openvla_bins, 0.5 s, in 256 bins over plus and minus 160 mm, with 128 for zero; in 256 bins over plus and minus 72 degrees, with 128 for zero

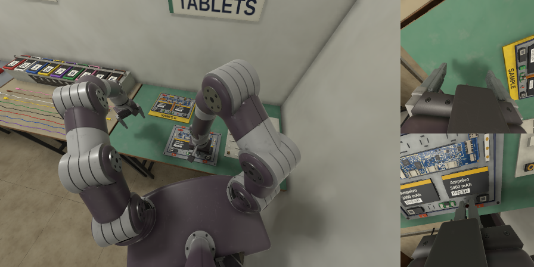R 1 102 726, 1 53 85, 97 20 -13, 10. L -363 -71 785, 0 52 86, 75 -57 34, 94. Base. Camera 719, 0 -52 -85

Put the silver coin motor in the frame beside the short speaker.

125 131 133 128 128 128 20 128 128 128 128 128 128 255 128 128 128
